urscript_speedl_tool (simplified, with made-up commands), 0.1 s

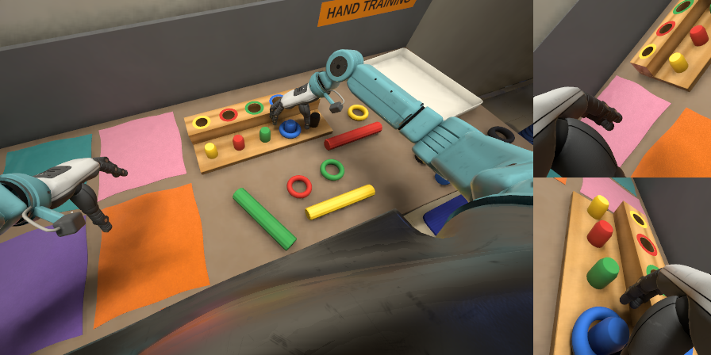R 78 486 469, 0 100 0, -97 0 23, 90, tips 15 -4 125, 21 98 125, 5 105 125. L -306 376 163, 0 100 0, 12 0 -99, 96, tips 15 12 123, 21 -106 124, 4 -106 125. Base. Head -22 61. Camera 1338, 0 87 49, 100 0 0

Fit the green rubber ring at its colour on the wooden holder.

right: speedl(in_tool([-0.002, -0.002, -0.114, 0.00, 0.00, 0.00]), a=5)
right: rq_move(22)
right: set_thumb([0.000, 0.000, 0.000])
right: set_index([0.000, 0.000, 0.000])
right: set_middle([-0.010, -0.011, 0.000])
left: speedl(in_tool([0.000, 0.000, 0.000, 0.00, 0.00, 0.00]), a=5)
left: rq_move(0)
left: set_thumb([0.000, 0.000, 0.000])
left: set_index([0.000, 0.000, 0.000])
left: set_middle([0.000, 0.000, 0.000])
set_base([0.000, 0.000, 0.00])
set_head([0.00, 0.00])
